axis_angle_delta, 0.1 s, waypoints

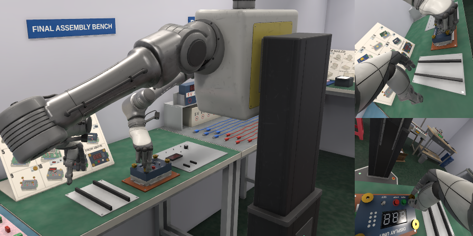R 389 70 876, 0 0 -100, -85 53 0, 5, tips 16 36 134, 17 66 135, 7 48 68, -11 47 60. L 461 313 915, 0 0 -100, -64 77 0, 84, tips 11 -1 133, 26 -101 135, 7 -101 135, -11 -43 71. Base. Camera -497 899 1418, 64 -72 -28, -75 -66 0

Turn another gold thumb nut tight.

right position: 0.0 0.1 0.0; rotation: 0.02 -0.02 1.00 14.0; gripper: 0.6; thumb: 0.0 -0.1 0.0; index: 0.0 0.1 0.0; middle: 0.0 0.0 0.0; ring: 0.0 -0.1 0.0
left position: 0.0 0.1 0.0; rotation: 0.98 -0.17 0.09 0.1; gripper: 8.5; thumb: 0.0 0.1 0.0; index: 0.0 0.0 0.0; middle: 0.0 0.0 0.0; ring: 0.0 0.0 0.0
base: 0.0 0.0 0.0
